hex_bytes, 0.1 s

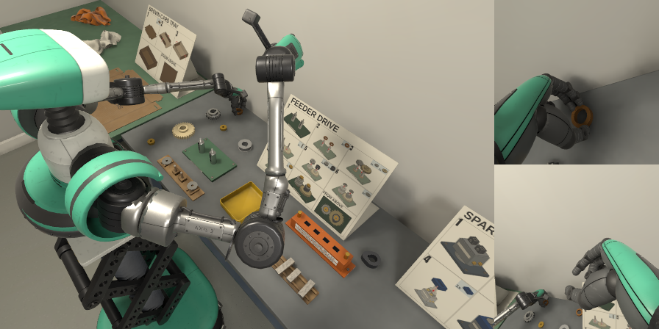R 54 422 741, -37 62 70, 78 -20 59, 10, tips 15 29 124, 15 64 125, 6 44 74, -10 41 66, -21 39 59. L -43 923 1153, 1 100 0, -50 1 -86, 30, tips 15 -23 124, 24 -68 125, 6 -67 125, -10 -41 63, -21 -39 57. Base. Camera 938, 0 75 67, 100 0 0

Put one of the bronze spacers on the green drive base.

800800800800800800E6A8008008008008008008008008008008008008008008008038047EA800800800D7D8008008007FE82D7FD7F68177FA8018017F1800800800800800800
